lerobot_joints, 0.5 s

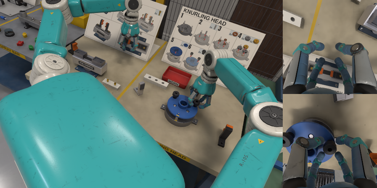R joints 106 20 -87 63 109 -84 164, 510 9 92, -1 0 -100, -19 -98 0, 36, tips 0 -25 123, 25 0 123, 0 24 123, -25 0 123. L joints 75 82 -56 99 -80 99 -144, 457 405 141, 0 0 -100, -100 -2 0, 35, tips 0 24 123, 24 0 123, 0 -24 123, -24 0 123. Torso joints 373. Base. Camera -79 -217 681, 52 47 -72, 76 -64 13
{"right_j1.pos": 106.5, "right_j2.pos": 19.7, "right_j3.pos": -87.4, "right_j4.pos": 63.2, "right_j5.pos": 108.9, "right_j6.pos": -83.8, "right_j7.pos": 163.7, "right_grip.pos": 28, "right_thumb_x.pos": 0.0, "right_thumb_y.pos": -24.7, "right_thumb_z.pos": 123.3, "right_index_x.pos": 24.6, "right_index_y.pos": 0.0, "right_index_z.pos": 122.8, "right_middle_x.pos": 0.0, "right_middle_y.pos": 24.4, "right_middle_z.pos": 122.6, "right_ring_x.pos": -24.6, "right_ring_y.pos": 0.0, "right_ring_z.pos": 123.2, "left_j1.pos": 75.3, "left_j2.pos": 82.0, "left_j3.pos": -55.8, "left_j4.pos": 98.7, "left_j5.pos": -80.4, "left_j6.pos": 99.3, "left_j7.pos": -143.6, "left_grip.pos": 28, "left_thumb_x.pos": 0.0, "left_thumb_y.pos": 24.2, "left_thumb_z.pos": 123.3, "left_index_x.pos": 24.1, "left_index_y.pos": 0.0, "left_index_z.pos": 123.2, "left_middle_x.pos": 0.0, "left_middle_y.pos": -24.1, "left_middle_z.pos": 123.2, "left_ring_x.pos": -24.1, "left_ring_y.pos": 0.0, "left_ring_z.pos": 123.2, "t1.pos": 373.0, "forward.pos": 0.0, "left.pos": 0.0, "turn_left.pos": 0.0}

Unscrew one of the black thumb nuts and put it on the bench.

{"right_j1.pos": 106.3, "right_j2.pos": 19.6, "right_j3.pos": -87.3, "right_j4.pos": 63.1, "right_j5.pos": 108.8, "right_j6.pos": -83.9, "right_j7.pos": 162.8, "right_grip.pos": 20, "right_thumb_x.pos": 0.0, "right_thumb_y.pos": -18.0, "right_thumb_z.pos": 123.4, "right_index_x.pos": 19.3, "right_index_y.pos": 0.0, "right_index_z.pos": 123.0, "right_middle_x.pos": 0.0, "right_middle_y.pos": 20.4, "right_middle_z.pos": 123.6, "right_ring_x.pos": -19.6, "right_ring_y.pos": 0.0, "right_ring_z.pos": 123.2, "left_j1.pos": 75.3, "left_j2.pos": 82.0, "left_j3.pos": -55.8, "left_j4.pos": 98.7, "left_j5.pos": -80.4, "left_j6.pos": 99.3, "left_j7.pos": -143.6, "left_grip.pos": 28, "left_thumb_x.pos": 0.0, "left_thumb_y.pos": 23.9, "left_thumb_z.pos": 123.6, "left_index_x.pos": 24.6, "left_index_y.pos": 0.0, "left_index_z.pos": 123.4, "left_middle_x.pos": 0.0, "left_middle_y.pos": -24.7, "left_middle_z.pos": 123.4, "left_ring_x.pos": -24.7, "left_ring_y.pos": 0.0, "left_ring_z.pos": 123.4, "t1.pos": 373.0, "forward.pos": 0.3, "left.pos": 0.0, "turn_left.pos": 0.0}
